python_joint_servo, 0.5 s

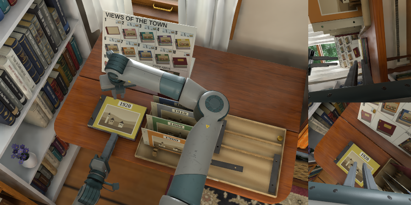R joints 95 45 -84 96 -91 88 58, 685 -242 167, 19 7 -98, -10 -99 -10, 19. L joints 14 2 -52 113 -21 -39 -62, 572 -173 39, 80 -60 -6, -4 4 -100, 12. Torso joints 572. Base. Camera -27 -204 1305, 48 -12 -87, -32 -94 -4
right.servo_j([1.661, 0.782, -1.466, 1.669, -1.589, 1.537, 1.006])
right.gripper.move(0.019)
left.servo_j([0.237, 0.027, -0.906, 1.975, -0.367, -0.682, -1.080])
left.gripper.move(0.012)
torso.move(0.572)
base.move(0.000, 0.000, 0.000)

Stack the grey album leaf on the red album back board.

right.servo_j([1.667, 1.063, -1.363, 1.824, -1.500, 1.487, 0.472])
